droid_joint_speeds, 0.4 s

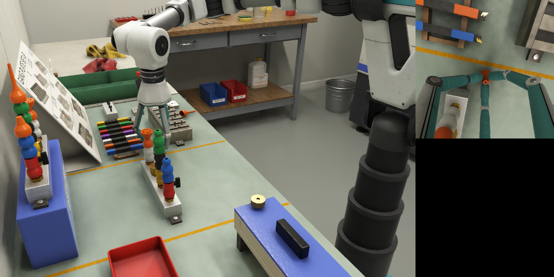R joints 78 66 -87 95 -97 81 54, 497 -345 27, 0 0 -100, -91 41 0, 10, tips 0 -10 200, 11 6 200, -10 6 200. Torso joints 395. Base. Camera 796 452 510, -44 -77 -47, -87 50 -1

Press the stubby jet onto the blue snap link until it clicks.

[0.02, 0.01, 0.01, 0.01, 0.01, 0.03, 0.00, 1.00, 0.000, 0.022, -0.010, -0.029, -0.015, -0.011, 0.023, -0.012, -0.011, 0.000, 0.000, 0.000, 0.000]
